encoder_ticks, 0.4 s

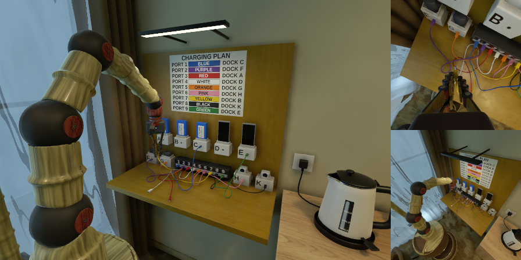R joints -13 5 25 90 2 54 -16, 591 135 170, 8 4 -100, 46 -89 0, 9. Torso joints 98. Base. Camera -181 -457 552, 87 42 -26, 43 -90 0
1902,2107,2337,3072,2066,2662,1871,9,98,0,0,2048

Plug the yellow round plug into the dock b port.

1946,2174,2298,2980,2042,2728,2126,0,98,0,0,2048
